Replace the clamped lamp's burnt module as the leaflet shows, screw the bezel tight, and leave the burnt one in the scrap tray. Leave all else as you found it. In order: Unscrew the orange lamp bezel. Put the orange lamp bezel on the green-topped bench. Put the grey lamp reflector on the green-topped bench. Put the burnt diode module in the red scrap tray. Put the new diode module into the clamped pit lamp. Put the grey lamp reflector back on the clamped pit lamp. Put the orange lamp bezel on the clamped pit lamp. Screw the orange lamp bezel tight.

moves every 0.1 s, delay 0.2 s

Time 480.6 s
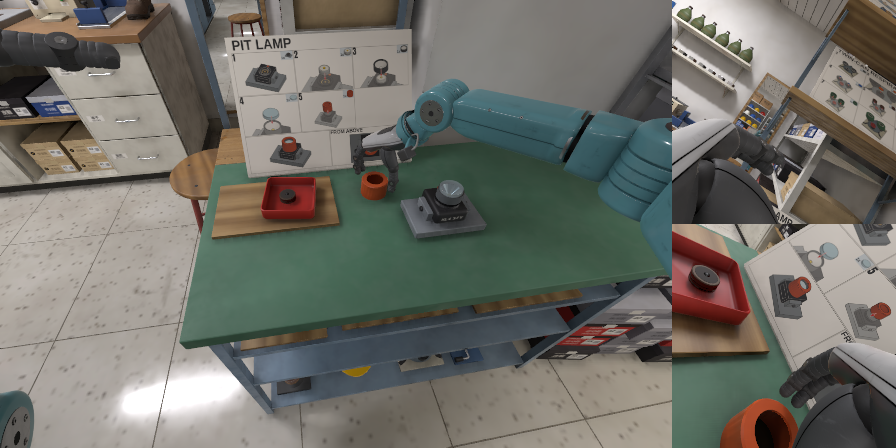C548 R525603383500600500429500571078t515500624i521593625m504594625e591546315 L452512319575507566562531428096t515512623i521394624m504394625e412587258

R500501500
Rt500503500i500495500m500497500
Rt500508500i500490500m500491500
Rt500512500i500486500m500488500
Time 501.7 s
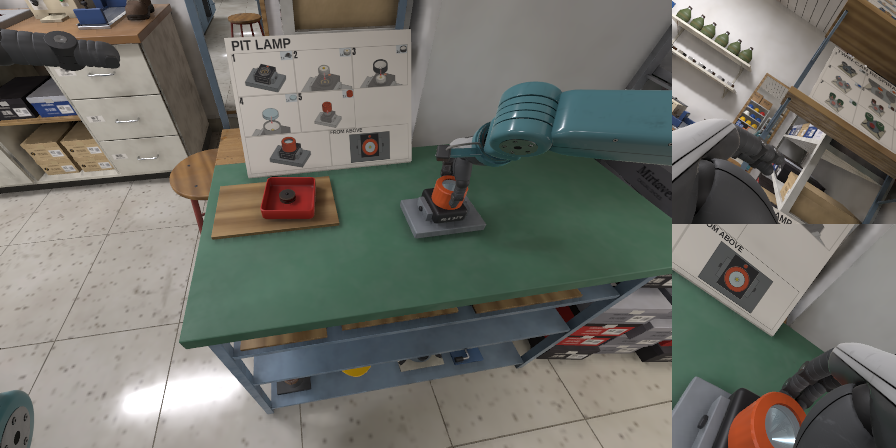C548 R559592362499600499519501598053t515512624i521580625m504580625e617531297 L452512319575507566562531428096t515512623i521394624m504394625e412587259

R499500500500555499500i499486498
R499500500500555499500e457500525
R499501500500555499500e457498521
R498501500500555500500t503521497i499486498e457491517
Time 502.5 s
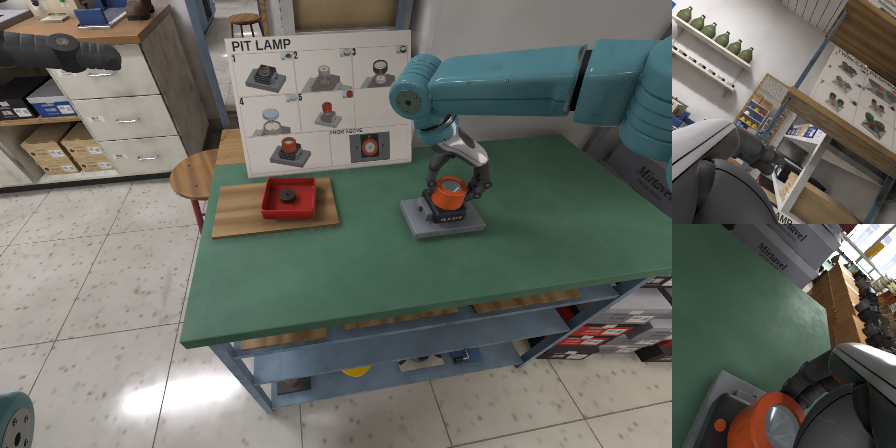C548 R559592362500600499594500467053t515512624i521580625m504579625e580527318 L452512319575507566562531428096t515512623i521394624m504394625e412587259

Rt500499500i500501500m500501500
Rt500498500i500501500m500501500
Rt501498500i500502500m500502500
Rt501497500i500502500m500502500
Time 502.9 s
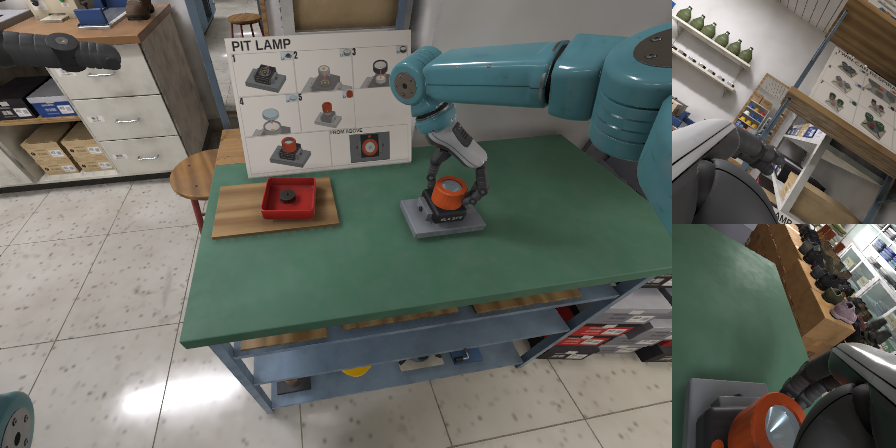C548 R559592362500600500585500447057t515510624i521582625m504582626e576527319 L452512319575507566562531428096t515512623i521394624m504394625e412587258

Rt500494500i500507500m500508500
Rt500495500m501509500
Rt500497500i500504500m500506500
R500500500500492500500m500501500
R500500500500471500500
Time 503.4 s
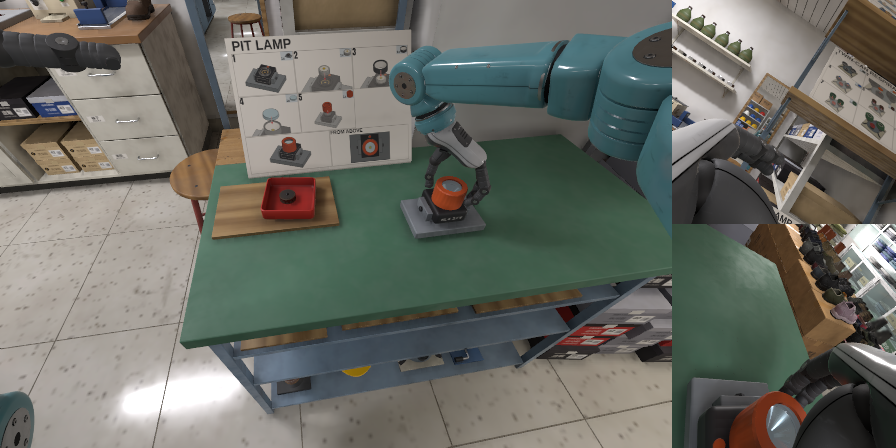C548 R559592362500600500585500447069t515505625i521589626m504589626e576527319 L452512319575507566562531428096t515512623i521394624m504394625e412587258

R500500500500453500500e522484492
R500500499500446500500
R500500499500446500500
R500500500500446500500e536489483
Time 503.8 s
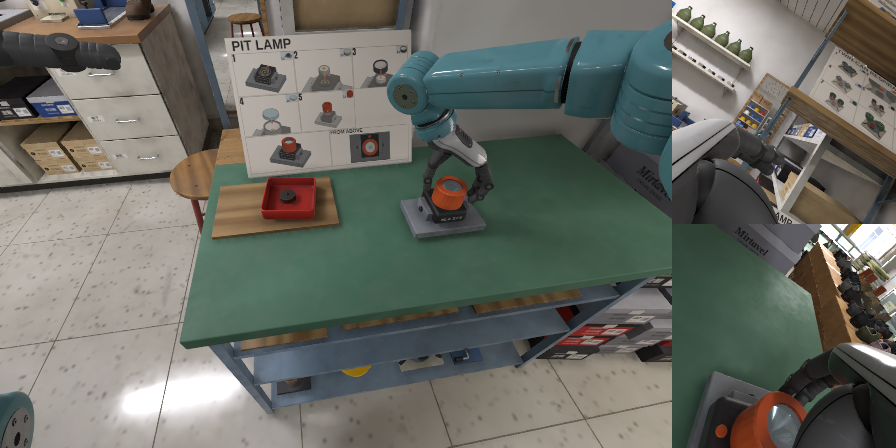C548 R559592362500600500600500493070t515504624i521589626m504589626e585522316 L452512319575506566561531428096t515512623i521394624m504394625e412587258

R500500500500446500500e541498480
R500499499500446500500
R500500500500446500500
R500500500500446500500e545521470
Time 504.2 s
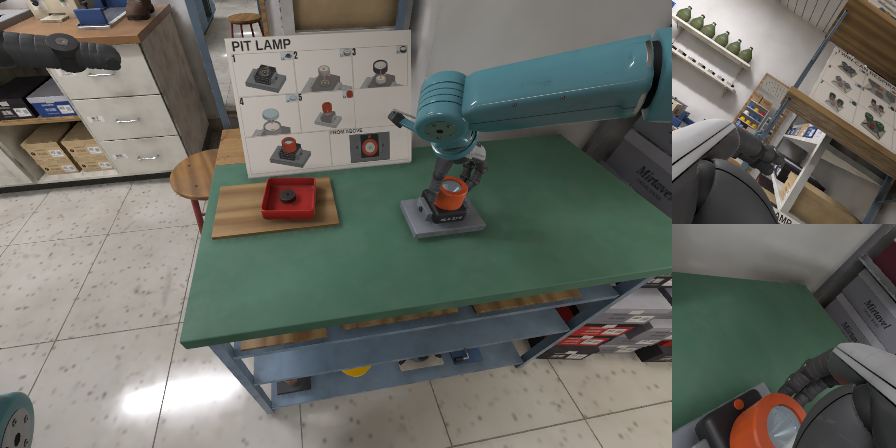C548 R559592362500600500574500567070t515504624i521589626m504589626e602521308 L452512319575506566561531428096t515512623i521394624m504394625e412588258

R501500500500447500500
R502501500500449500500
R501500500499451501500
R501500500499456501500e513504485
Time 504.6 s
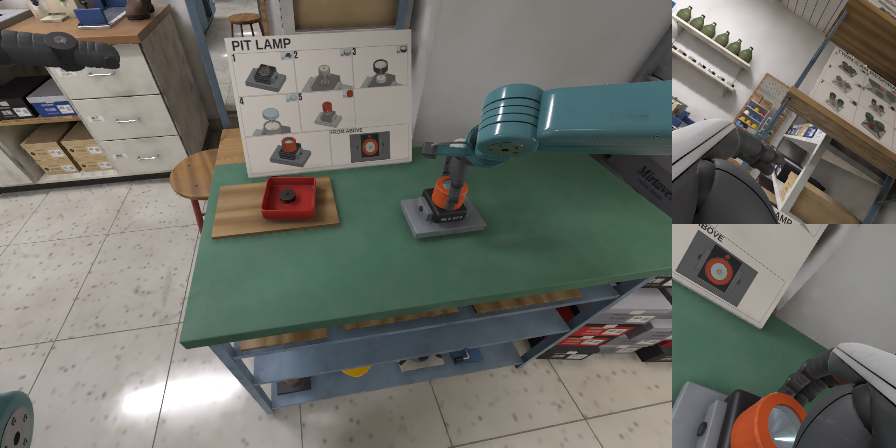C548 R558592362501600500504500600070t515504624i521589626m504589626e618528295 L452512319575507566561531428096t515512623i521394624m504394625e412587259

R501500501500461501500
R501500501500463501500
R501501502500463500500
R501500502500463500500e494510509
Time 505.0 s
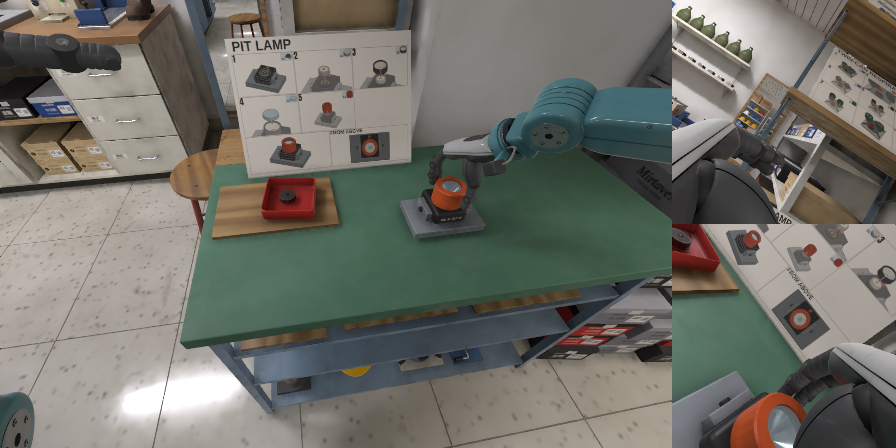C548 R558593362501600500444501583070t515504624i521589626m504589626e622531292 L452513320575506566561531428096t515512623i521394624m504394625e412588258

R501500500500461500500
R500500500500456500500
R499499500500453500500
R499500500500449500500
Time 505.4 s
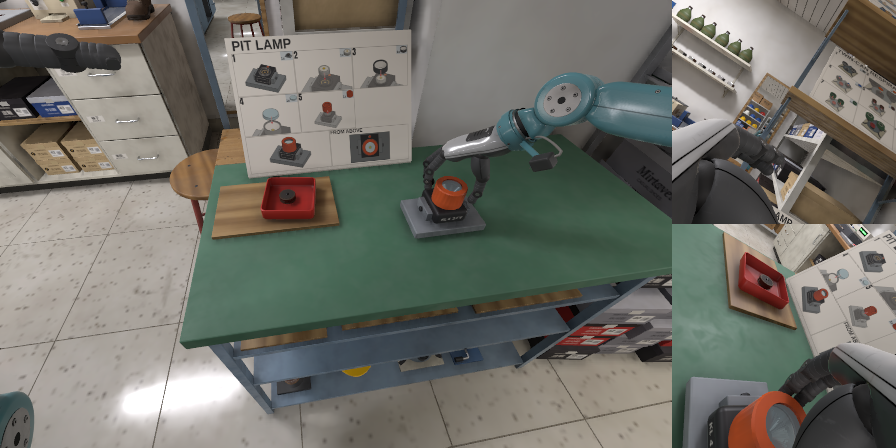C548 R559592362501600500408501540070t515504624i521589626m504589626e618534297 L452512319575507566562531428096t515512623i521394624m504394625e412587259

R500501500500446500500e458503534
R499501500500445500500
R499500500500445499500
R500501500500445498500
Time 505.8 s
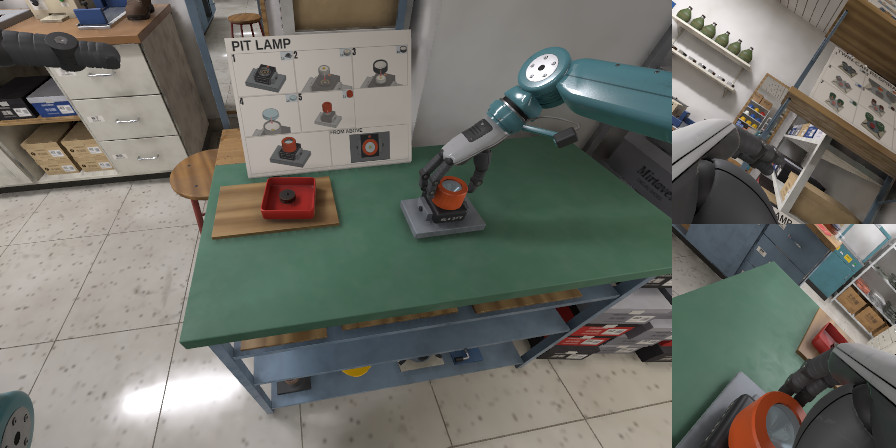C548 R559592362499600500406500465070t515504624i521589626m504589626e601536310 L452512319575507566562531428096t515512623i521394624m504394625e412587258

R500500500500449498500t500503500i500498500m500497500
R500500500499467498500t500508500i500492500m500492500
R500499500500487498500t500512500i500488500m500488500
Rt500506500i500493500m500493500
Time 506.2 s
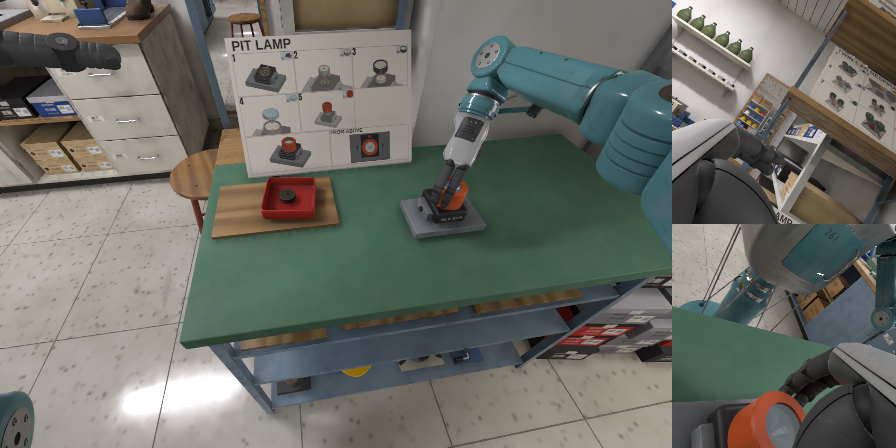C548 R558592362499600500455499411067t515506624i521588625m504588626e580538319 L452512319575507566562531428096t515512623i521394624m504394625e412587258

R501500500500501499500t500508500i500497500m500499499
R501500500500502499500t502522497i499489498m500497498
R501500500500505500500t503536492i499479496m500491497
R501500500500523500500t504537491i499478496m500490498e524495493
